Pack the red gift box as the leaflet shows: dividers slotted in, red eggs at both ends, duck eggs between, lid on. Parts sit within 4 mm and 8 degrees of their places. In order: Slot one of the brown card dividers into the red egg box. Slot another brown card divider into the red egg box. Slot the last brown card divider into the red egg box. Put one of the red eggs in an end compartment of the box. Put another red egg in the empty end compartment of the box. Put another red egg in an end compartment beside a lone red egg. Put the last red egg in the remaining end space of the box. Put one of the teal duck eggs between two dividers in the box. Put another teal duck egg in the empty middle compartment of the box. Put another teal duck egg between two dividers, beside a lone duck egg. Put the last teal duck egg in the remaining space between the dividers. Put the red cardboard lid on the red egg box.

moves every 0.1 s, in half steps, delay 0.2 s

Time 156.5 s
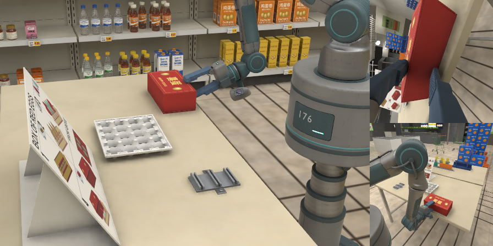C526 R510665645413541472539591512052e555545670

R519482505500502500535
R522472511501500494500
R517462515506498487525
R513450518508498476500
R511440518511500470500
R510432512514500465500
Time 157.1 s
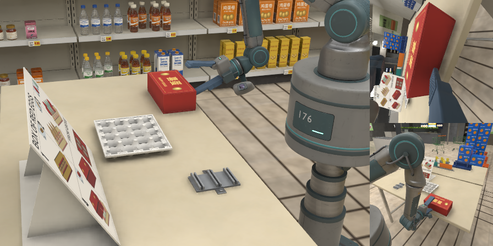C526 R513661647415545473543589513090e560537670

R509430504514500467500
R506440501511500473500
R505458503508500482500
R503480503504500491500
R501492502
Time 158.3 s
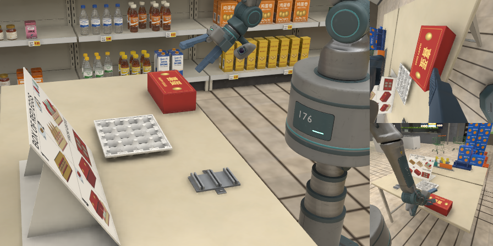C526 R515643650433571479568570523090e580505649

hold
hold
hold
hold
hold
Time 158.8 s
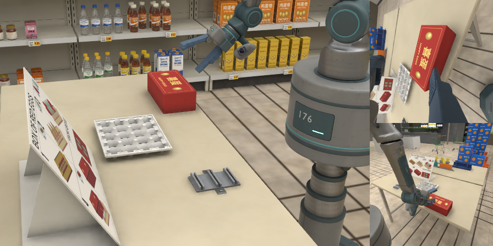C526 R515643649433571479568570523090e580505648

hold
hold
hold
hold
hold
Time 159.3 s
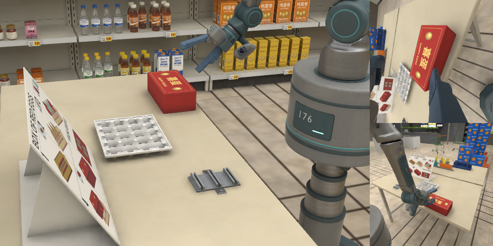C526 R515643649433571479568570523090e580505648

done
